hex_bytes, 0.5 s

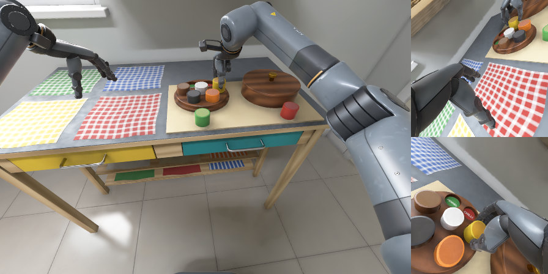R 52 297 599, 1 100 0, -12 0 99, 42, tips 17 17 124, 26 76 125, 6 76 124, -14 42 56. L -332 246 469, 0 100 0, -42 0 -91, 96, tips 17 13 122, 29 -106 123, 6 -107 125, -18 -107 121. Base. Head 0 45. Camera 1152, 0 71 71, 100 0 0

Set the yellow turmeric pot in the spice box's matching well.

80280489C800800800B6C800800800800800800800800800800800800800800800800800800000800800800800800800800800800800800800800800800800800
